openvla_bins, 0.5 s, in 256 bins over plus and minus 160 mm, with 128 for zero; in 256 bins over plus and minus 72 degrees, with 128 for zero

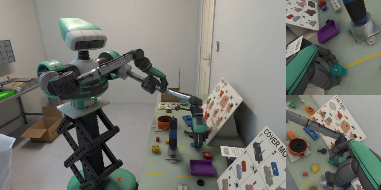R 72 -23 1008, 5 94 34, 93 -16 31, 38, tips 15 20 124, 24 73 126, 6 74 125, -10 40 66, -21 39 60. L 280 254 1033, 4 94 34, 0 -34 94, 32, tips 15 -22 124, 24 -69 126, 6 -69 125, -10 -40 64, -21 -39 57. Base. Camera 621, -5 -94 -33

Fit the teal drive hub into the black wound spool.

128 128 128 128 128 128 102 128 128 128 128 128 128 128 128 128 128 128 128 128 128 128 124 108 127 127 127 128 45 128 128 128 128 129 128 128 129 128 128 128 125 128 128 127 128 128 128
